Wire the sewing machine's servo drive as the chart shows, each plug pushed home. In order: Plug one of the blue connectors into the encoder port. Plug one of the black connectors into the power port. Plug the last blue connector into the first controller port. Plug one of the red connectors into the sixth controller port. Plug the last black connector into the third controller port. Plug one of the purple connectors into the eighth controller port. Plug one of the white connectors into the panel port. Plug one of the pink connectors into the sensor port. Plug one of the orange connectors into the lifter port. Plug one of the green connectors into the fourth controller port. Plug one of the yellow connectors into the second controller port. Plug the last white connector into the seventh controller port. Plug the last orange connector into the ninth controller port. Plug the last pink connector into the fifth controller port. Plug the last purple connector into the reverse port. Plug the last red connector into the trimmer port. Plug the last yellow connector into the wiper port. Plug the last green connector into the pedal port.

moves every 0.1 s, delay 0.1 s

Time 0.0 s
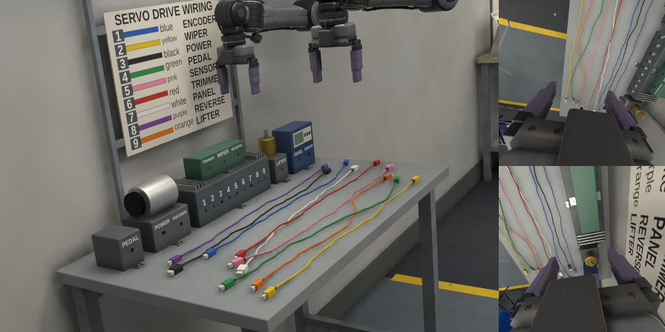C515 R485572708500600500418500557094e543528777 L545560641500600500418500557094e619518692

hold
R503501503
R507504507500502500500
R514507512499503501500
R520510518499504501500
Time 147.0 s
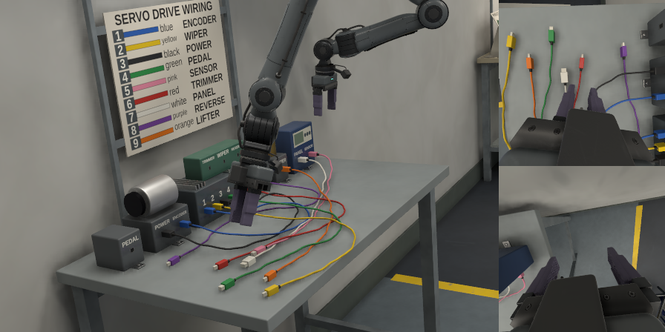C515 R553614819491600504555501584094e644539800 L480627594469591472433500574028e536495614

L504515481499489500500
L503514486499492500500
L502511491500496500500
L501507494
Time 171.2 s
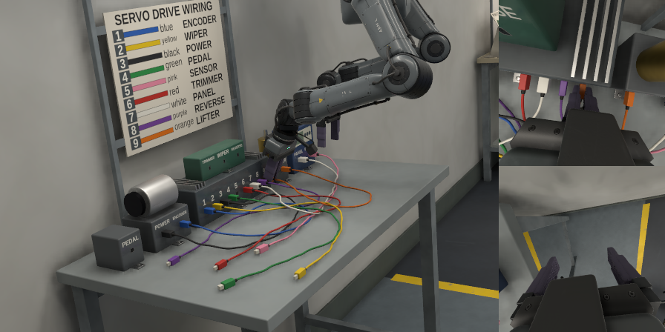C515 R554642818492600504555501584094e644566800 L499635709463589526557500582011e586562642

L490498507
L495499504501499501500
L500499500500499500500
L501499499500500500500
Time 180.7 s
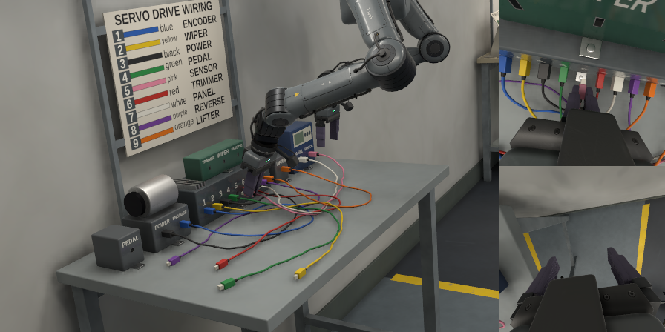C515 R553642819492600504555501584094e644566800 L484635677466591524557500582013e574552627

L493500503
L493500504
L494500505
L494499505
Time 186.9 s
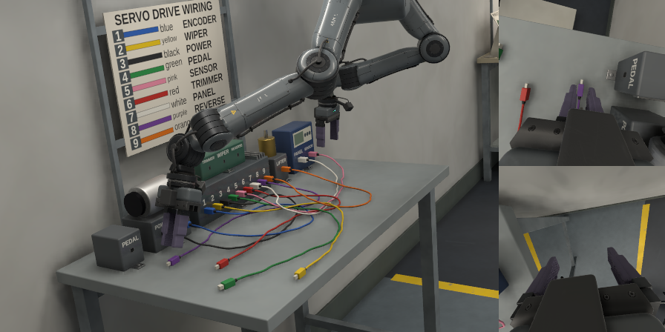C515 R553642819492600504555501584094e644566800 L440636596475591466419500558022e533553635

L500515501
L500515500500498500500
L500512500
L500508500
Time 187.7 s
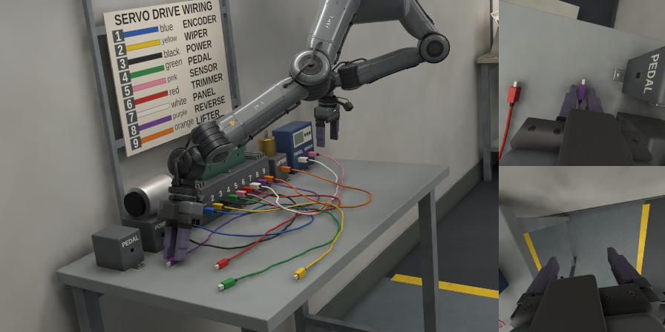C515 R553642819492600504555501584094e644566800 L440644596477591465417500555022e529555639

hold
hold
hold
hold
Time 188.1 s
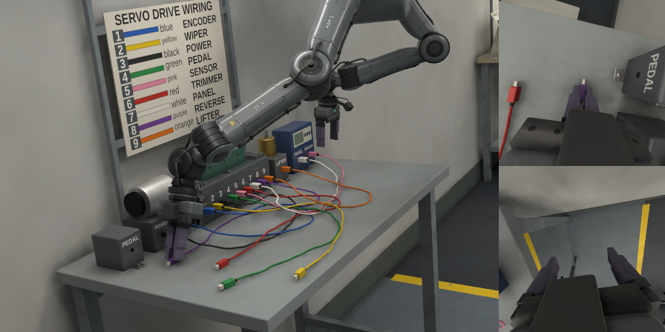C515 R553642819492600504555501584094e644566800 L440643596477590464417501555011e529555639

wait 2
L503492500
L506483499500501500500
L509473498501505500500
L512464499501509500500
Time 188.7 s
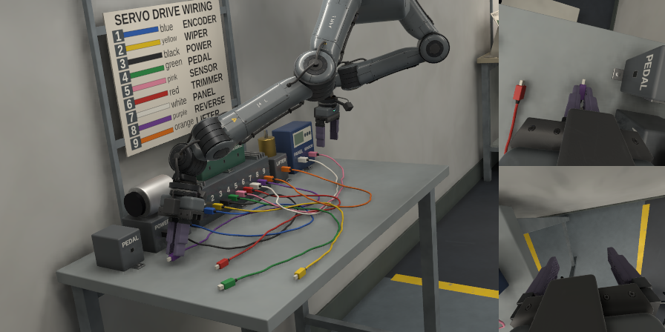C515 R553642819492600504555501584094e644566800 L442640596477590464417501556011e533555637

L517459505500513500500e531492477
L523460514500516500500
L526469525501518500500
L528479534501518499500
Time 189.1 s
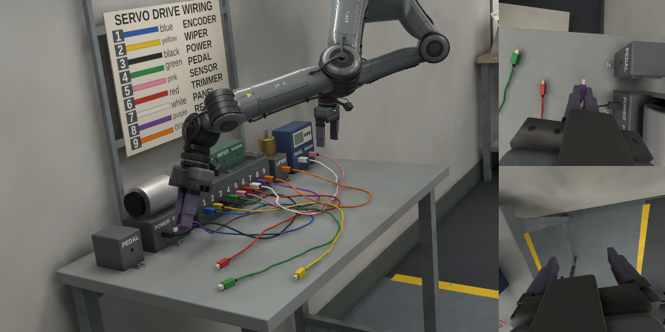C515 R553642818492600504555501584094e644566800 L449622599470590469429500570011e548552628

L527488539500518499500
L526494539500519499500
L525497539501519500500
L524498539501519500500
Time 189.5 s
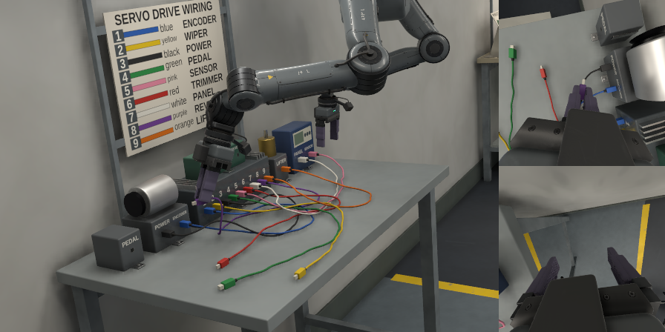C515 R553642819492600504555501584094e644566800 L460616616463590479452501588011e562552626

L523498538501518500500
L523498537501518499500
L524498537500519499500e519494496
L524498536500519500500e519493496
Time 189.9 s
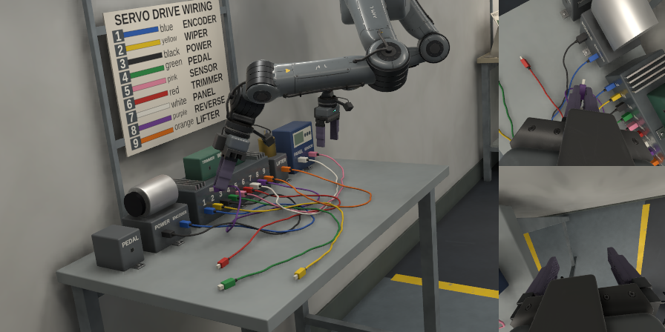C515 R553642819492600504555501584094e644566800 L470615634459591491478500598011e573552627

L524498537501519500500
L524497538501518500500
L525497538500518500500
L526497539500519500500
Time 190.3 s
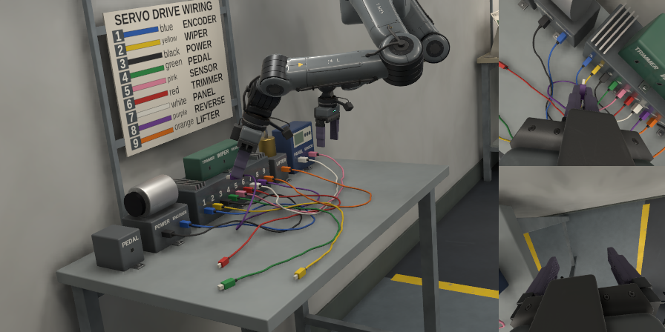C515 R553642819492600504555501584094e644566800 L480613651458591503507500600011e581549626

L527497541501519499500
L526497543501518499500
L521498547500517500500
L515499549500516500500
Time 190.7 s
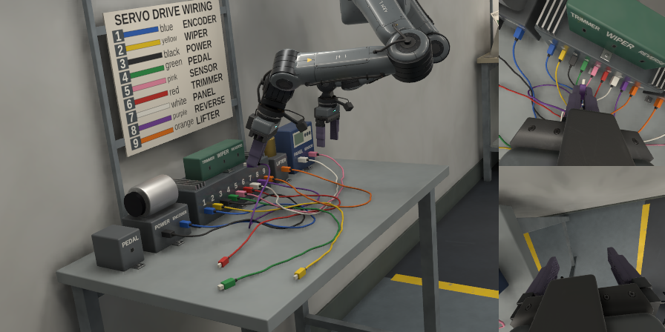C515 R553642819492600504555501584094e644566800 L490612670461591515536500593011e585548626

L504500545500514500500
L494501537500511500500
L490501526501507500500
L491501517501503499500
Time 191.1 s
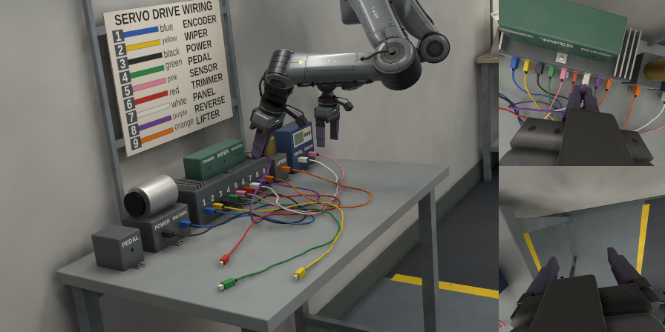C515 R553642819492600504555501584094e644566800 L492612690464591522555501584011e576553628

L494501510
L496500505
L499500502
hold
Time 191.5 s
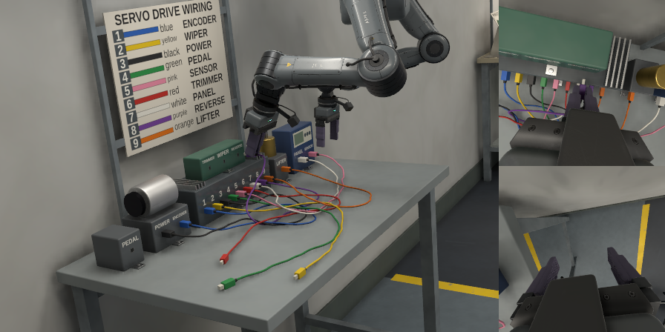C515 R553642819491600504555501584094e644566800 L488612695466591524557500582011e570555629

L500500500
hold
L499500500
L496501500
L493501501
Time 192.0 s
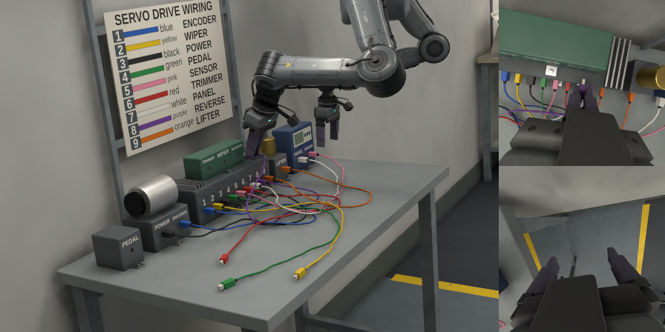C515 R553642819492600504555501584094e644566800 L488612695466591524557500582011e570556630

L492501502
L493500503
L494500504
L494500505
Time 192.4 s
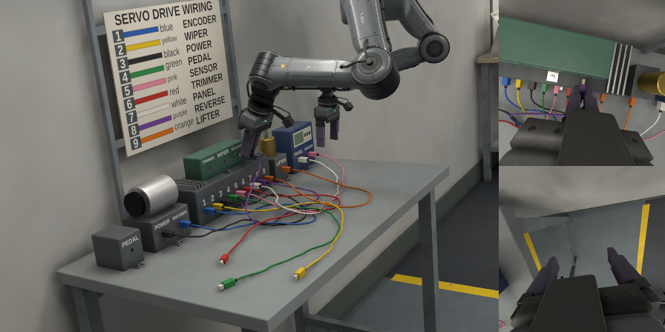C515 R553642819492600504555501584094e644566800 L485613696466591524557500582011e566557630

L494500505
L494498505
L493498505
L494498505
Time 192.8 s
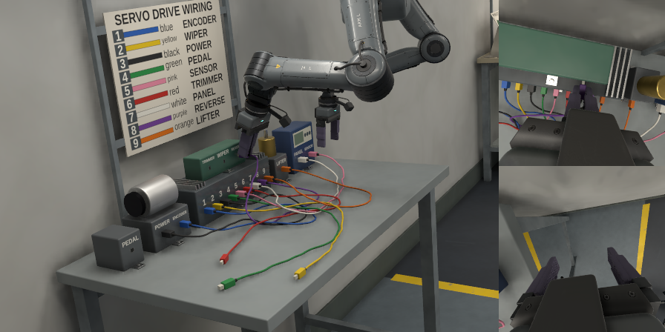C515 R553642818492600504555501584094e644566800 L483613697466591523557500582011e563558632

hold
hold
L495498504501500501500
hold
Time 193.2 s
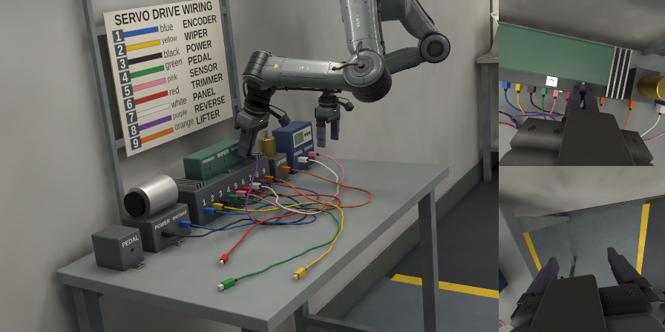C515 R554642818492600504555501584094e644566800 L483613697467591523557500582011e561558632

hold
L493499506502500503500
L491500507503500504500
L489500508504499504500
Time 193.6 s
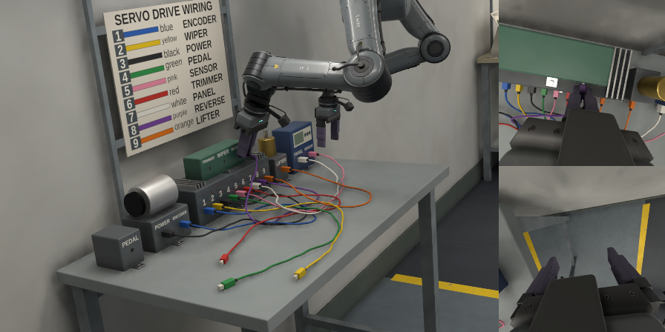C515 R554642818492600504555501584094e644566800 L482613697466591523557500582011e561558632

L490499508
hold
L491499507
L496499503501500501500
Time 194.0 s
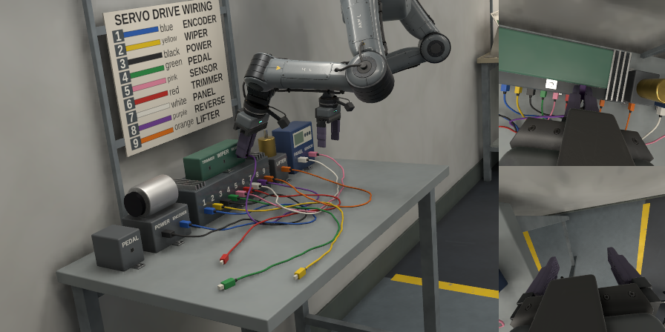C515 R554642818492600504555501584094e644566800 L482613698465590524557500582011e562559633

L501500499500500499500
L502500499499500499500
hold
L501500499
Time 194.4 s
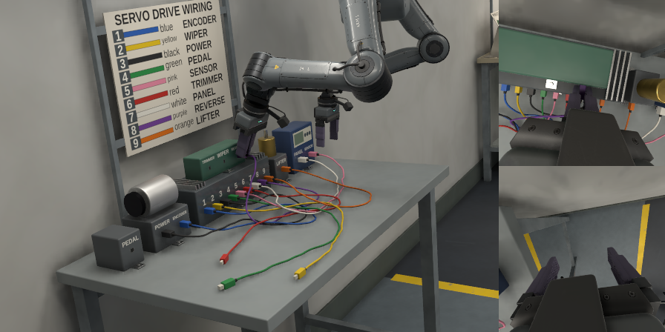C515 R553642819491600504555501584094e644566800 L482613698466591524557500582011e562558632

hold
L502500499500500500510
L502500499500500500506
hold
hold
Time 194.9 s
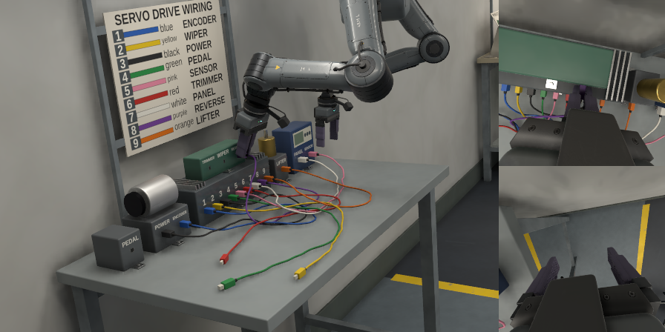C515 R553642819491600504555501584094e644566800 L482613698465591524557500582011e563558632

hold
hold
L500499499
L505497496
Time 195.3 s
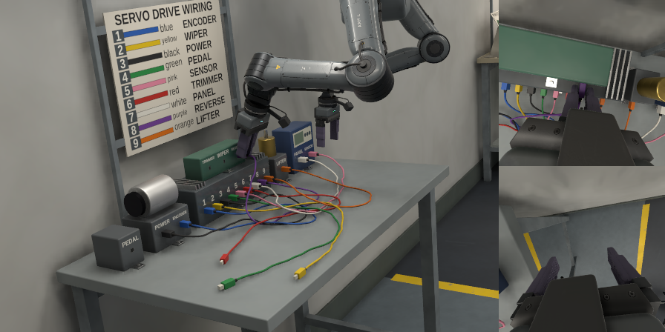C515 R553642819492600504555501584094e644566800 L482613697465591524557500582017e563558632

L512494491500499500500
L520489484500496499500
L525486478500493499500
L521488469500488500500
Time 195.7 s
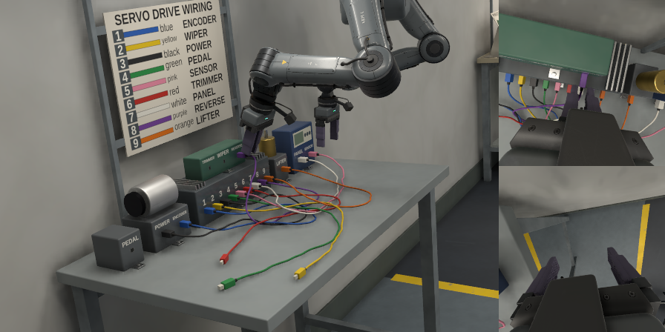C515 R553642819492600504555501584094e644566800 L488610694465591523555500584017e568554628

L514492461500484500503
L502498459500482500500
L492503460500482500500
L487506463500482500500
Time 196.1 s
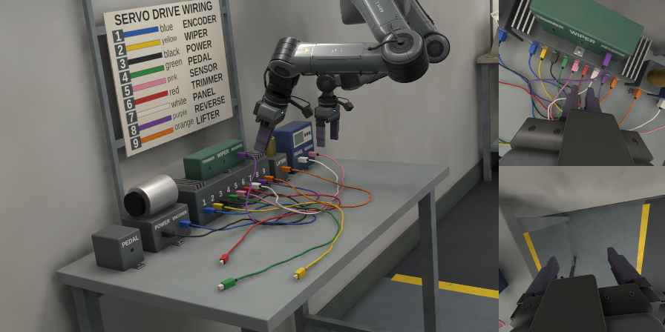C515 R553642818492600504555501584094e644566800 L495606678461591515534500594017e583547625

L486506466499482501500
L487506467499482500500
L487507468500482500500
L486506468500482501500
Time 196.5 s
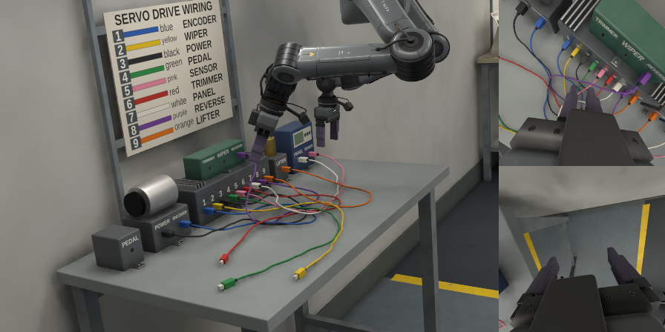C515 R553642819492600504555501584094e644566800 L490609662459591503507500600020e587548626

L487506469500482500500
L487506470499482500503
L487506470499482500500
L488506470500482500500
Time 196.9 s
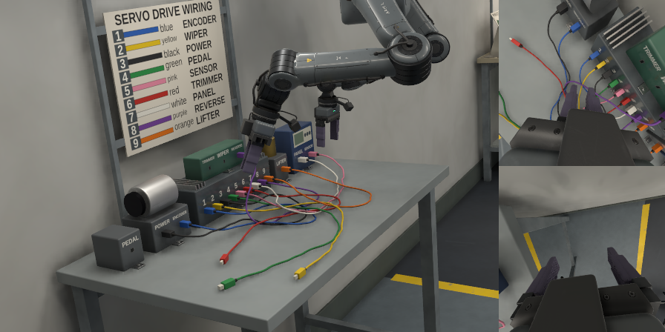C515 R553642819491600504555501584094e644566800 L485612647459591491479500598020e585550628

L489506470500482500500
L488506470500482500500
L488506470499482500500
L488506470499482500500
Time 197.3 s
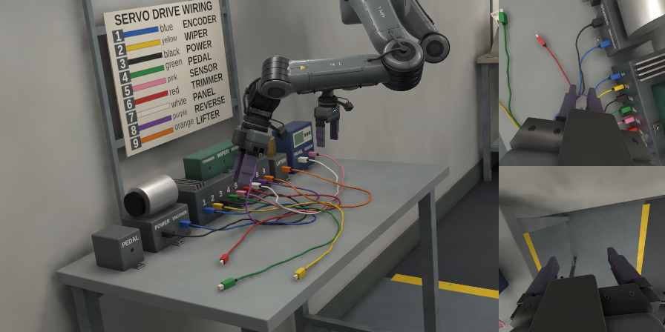C515 R553642819491600504555501584094e644566800 L480615633463591481453500588023e580553629

L488506469500483500500
L488507468500483500500
L488508467499482500500
L488510467499482501500
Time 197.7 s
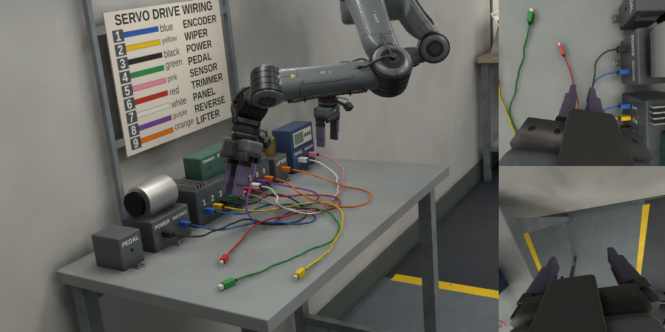C515 R553642819491600504555501584094e644566800 L475618619470591471431500572023e573556631

L489512467499482501500
L490517466500482500500e480498499
L490521466500483500500
L492522470499486500500
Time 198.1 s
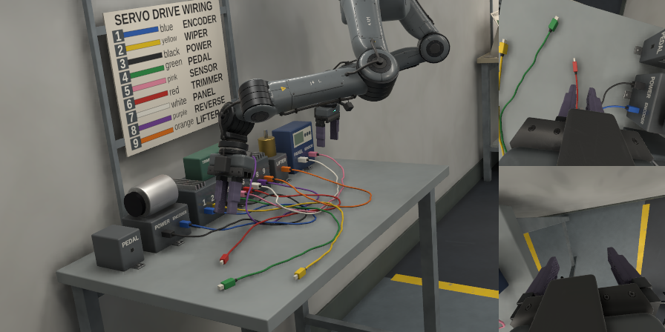C515 R553642819492600504555501584094e644566800 L471624604479591464413500550023e564557631

L496522477499489500500
L498518484500493501500
L498512489500496501500
L498507493
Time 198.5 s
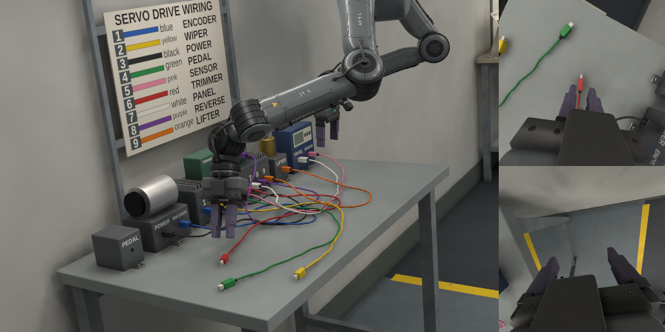C515 R553642819491600504555501584094e644566800 L470633593486591461406500533023e557556631

L499505497
hold
hold
hold
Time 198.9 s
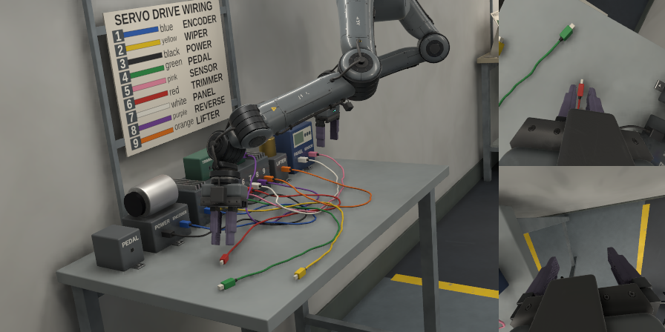C515 R553642819492600504555501584094e644566800 L469635591486591460405500532023e556556630

L500505500500498500500
L500511500500497500500
L500515501500497500500
L500515500500497500500
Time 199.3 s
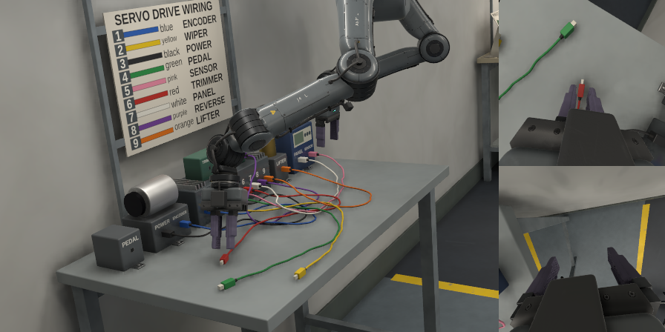C515 R553642819492600504555501584094e644566800 L469639591488591460404500529023e555556631

L500512500
L500507500
L500504500
hold
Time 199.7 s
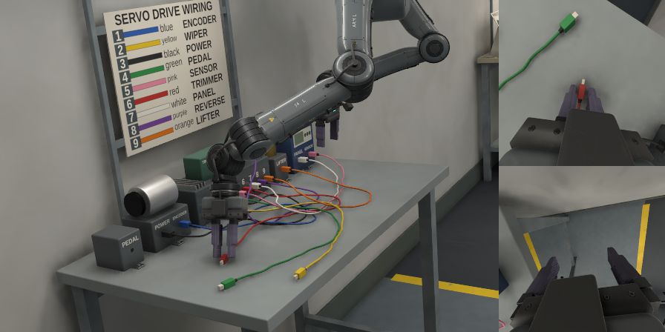C515 R553642819492600504555501584094e644566800 L469643591488591459404500527023e553557632

hold
L500499500500500500477
hold
hold
